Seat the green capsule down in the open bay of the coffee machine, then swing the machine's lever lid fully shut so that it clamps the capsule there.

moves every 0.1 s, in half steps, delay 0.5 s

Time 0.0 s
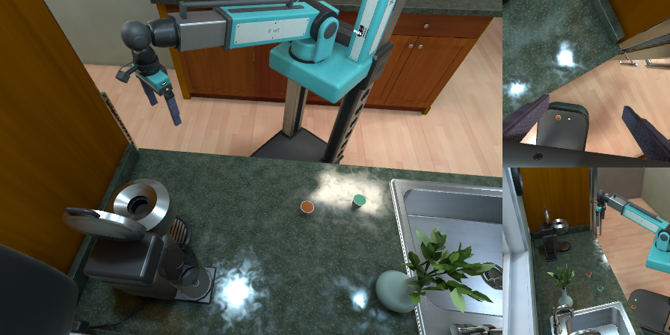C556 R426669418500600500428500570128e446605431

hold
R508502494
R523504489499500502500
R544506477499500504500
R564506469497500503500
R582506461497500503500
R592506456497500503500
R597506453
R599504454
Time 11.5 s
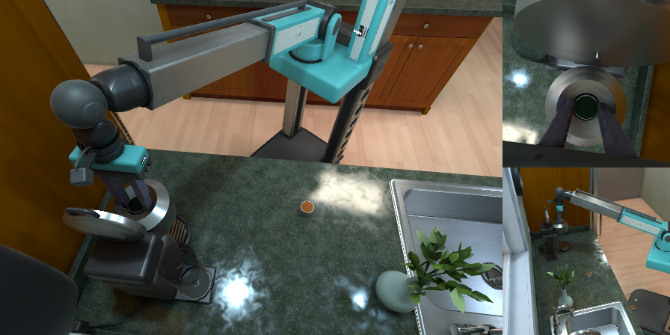C556 R435643318498599488401500512041e449580346

hold
R499484496496500501500
R502464488489500502500
R500436481481500506500
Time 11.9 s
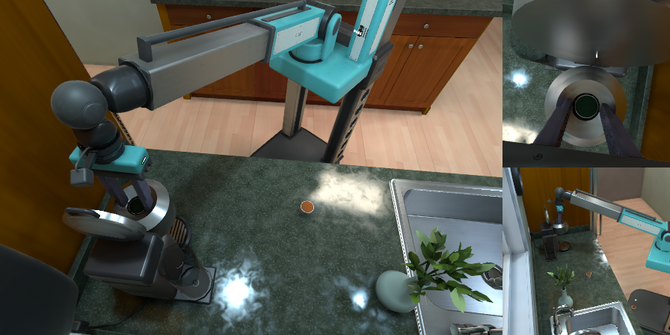C556 R434643318498599488401500512050e449580346

R501416473478502509476
R499400468473504512500
R500392464470504513460
R499388461468504512460
R497390454469504510475
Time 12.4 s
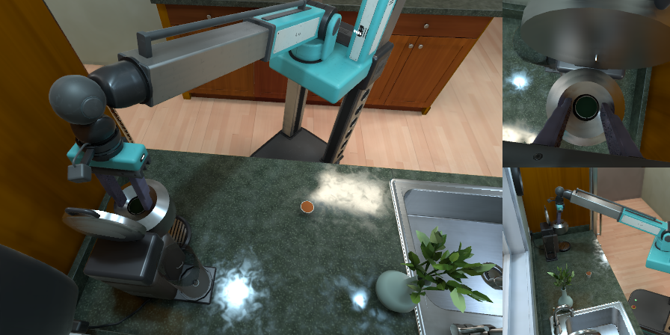C556 R435638317497598483401499512050e451575349

R494396443469504510500
R492412432468504512500
R490450426471504511500
R486492430478504509500
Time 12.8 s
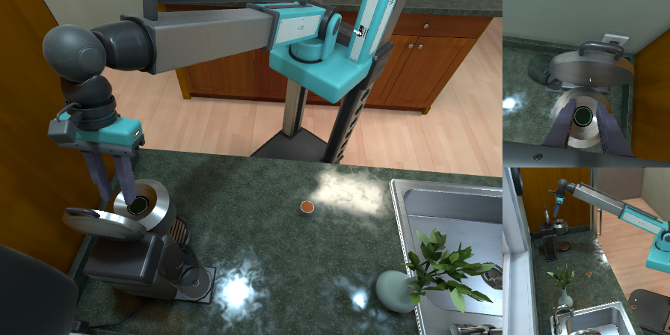C556 R435616310488592464401493516014e457559355

R482518449
R484524473
R491514490
R496506499
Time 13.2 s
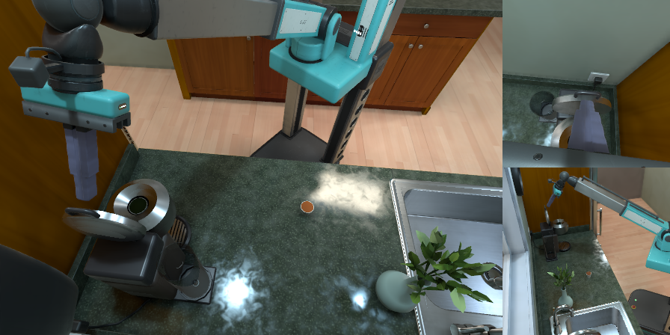C556 R433596297480581444403489521000e460551354

R499502502500498500500
hold
hold
R502504511
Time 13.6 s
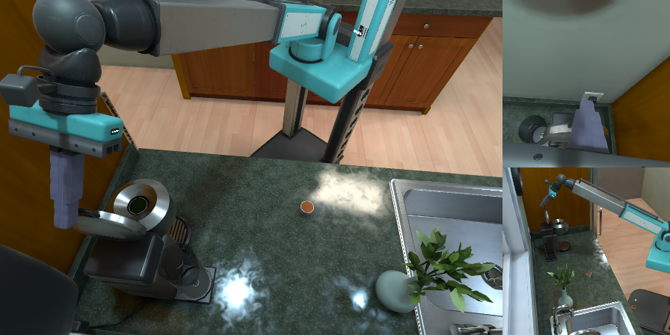C556 R430599288476576439403488523000e459556349

R504506525503498499500
R506506538505496498500
R507506547508496496500
R509512560510496495500
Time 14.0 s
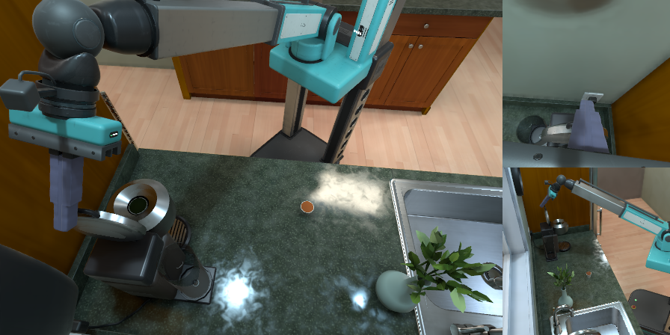C556 R430599288477576439403488522000e459556350

R511514572513494494500
R512516581513494492500
R511518584513496492500
R511522582515496493500
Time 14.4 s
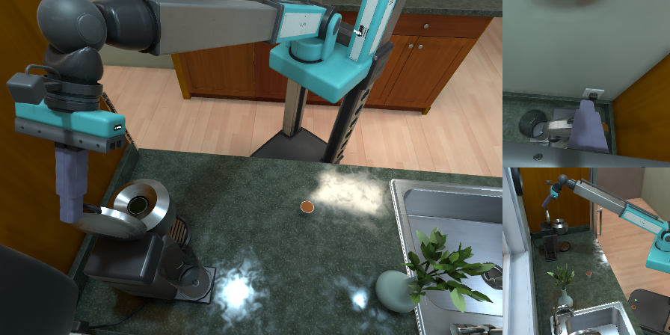C556 R431600294479577440403489520000e458556355

R510530582516496491500
R508540575516498491500
R507552570516498491500
R506560561515496493500
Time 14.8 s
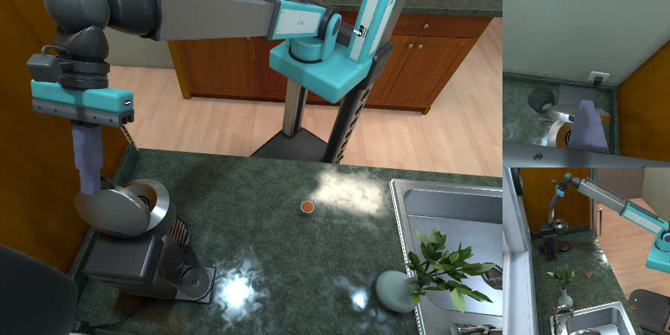C556 R433603309485583447402492516000e457556367

R504566554515496493500
R506566544513498494500
R504564537511500498500
R503556529511500500500
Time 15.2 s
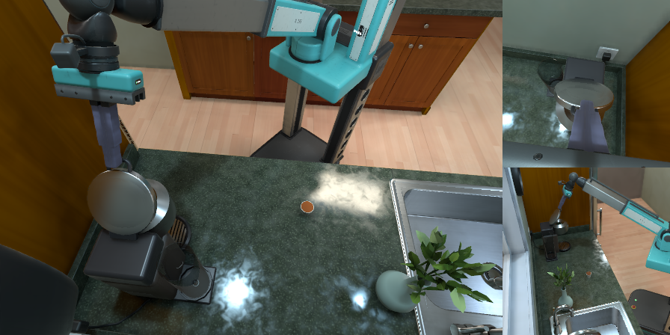C556 R435611326491589456401496513000e455560376

R502548518509500499500
R501540509507500498500
R500532506504500499500
R499526504
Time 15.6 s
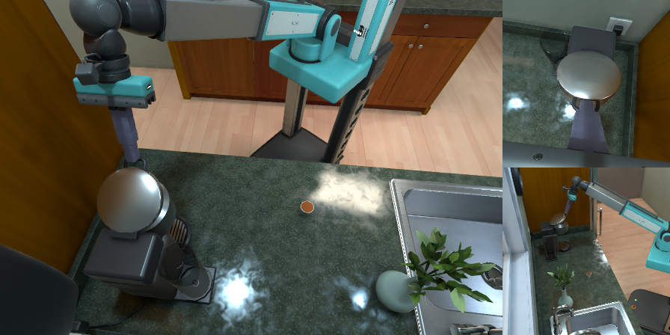C556 R437625337496593464401500510000e454570380

R499522502502500501500
R499520502
R500518500
R500522500
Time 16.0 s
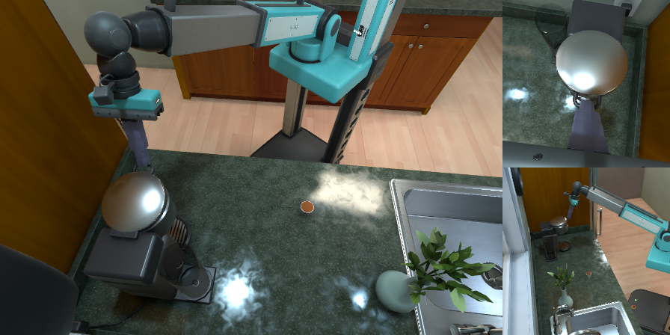C556 R437634341497595470401500510000e454577380

R500528500
R500528500
R500530500
R500532500
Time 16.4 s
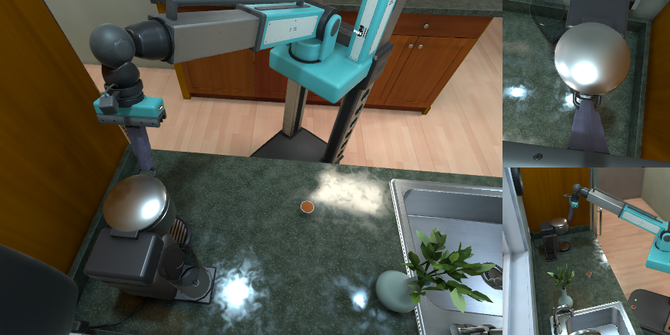C556 R437638341496595470401500510000e454580380

R500532500505500498500
hold
hold
R500514500
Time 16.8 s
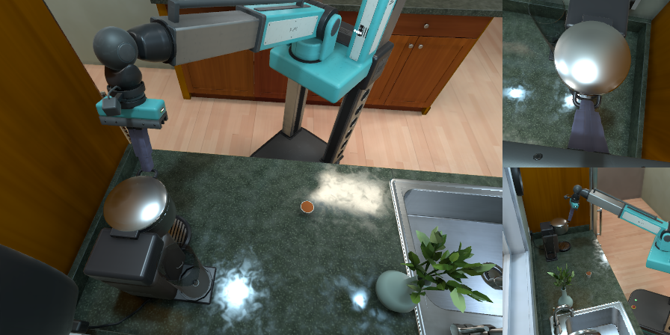C556 R437640341496595469401499511000e455582381

R499494502505500498540
R502462513501500498540
R503432529496500501540
R507430551491500501540
R507446564491500501540
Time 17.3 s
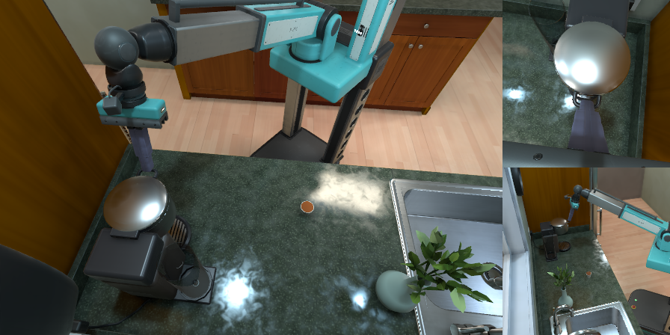C556 R437640341496595469401499511000e454581381

R506466555494500500540
R504478537496500501540
R502490518497500501523
hold
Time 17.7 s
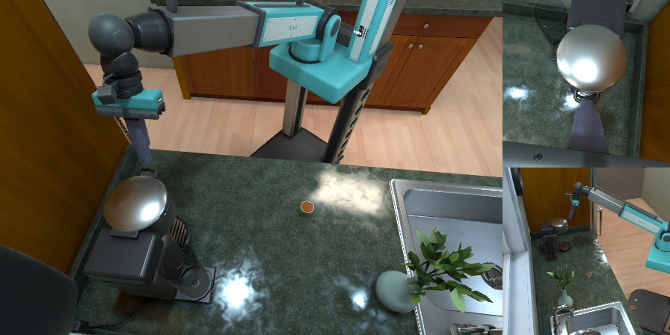C556 R437630346496595468401500511006e455572388

hold
hold
hold
hold
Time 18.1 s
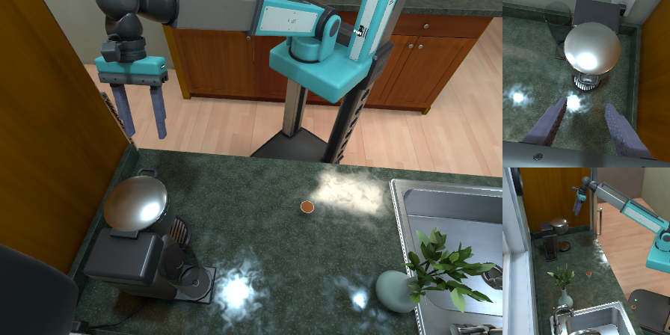C556 R439624356496593463401500511080e457569398

hold
hold
hold
hold
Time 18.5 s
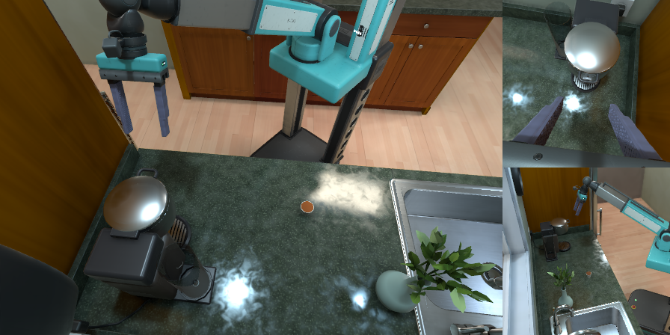C556 R438623356496593463401499511080e457569398

hold
hold
hold
hold
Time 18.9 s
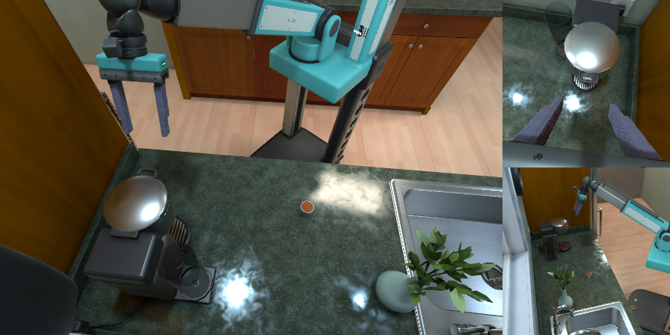C556 R439623356496593463401499511080e457569398

done
